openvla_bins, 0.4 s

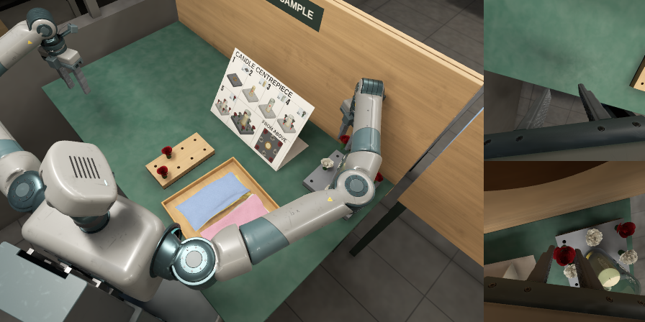R 384 -73 1178, -1 54 84, 35 79 -50, 43. L -601 -272 1166, -1 54 84, 92 33 -20, 61. Base. Camera 1078, 1 -54 -84

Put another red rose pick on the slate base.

127 129 130 128 128 128 81 128 128 128 128 128 128 122 128 128 128
